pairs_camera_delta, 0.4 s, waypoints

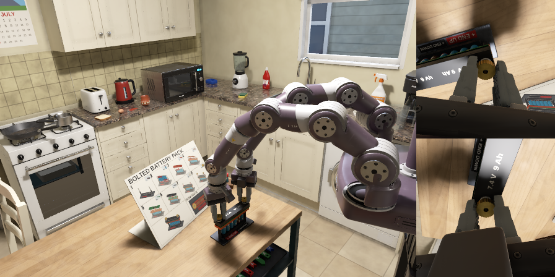R 150 246 1212, 6 92 40, -93 -9 35, 25. L 41 294 1117, 6 92 40, -95 17 -26, 25. Base. Camera 831, -5 -92 -40

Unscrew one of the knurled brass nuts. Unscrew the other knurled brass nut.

R: position x=+0 y=+0 z=+0 rotation rx=-3.5 ry=-46.9 rz=-20.6 grip=-6 | L: position x=+0 y=+0 z=+1 rotation rx=-2.9 ry=-47.8 rz=-20.9 grip=-6 | base forward=+0 left=+0 turn_left=+0.0
